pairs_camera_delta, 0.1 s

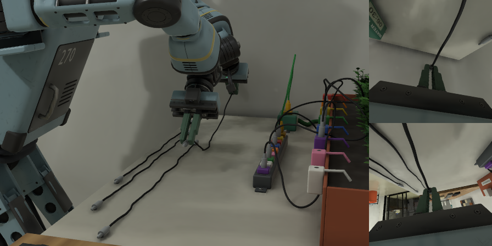R 7 35 1195, -20 81 -55, 96 6 -26, 8. L 160 -107 1711, 19 51 84, -97 -5 25, 8. Base. Camera 386, 0 -98 -22

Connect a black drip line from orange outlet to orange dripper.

R: position x=+18 y=-40 z=-5 rotation rx=+2.5 ry=+2.5 rz=+0.1 grip=-8 | L: position x=+5 y=-49 z=-31 rotation rx=-4.5 ry=-3.7 rz=+0.7 grip=-8 | base forward=+0 left=+0 turn_left=+0.0
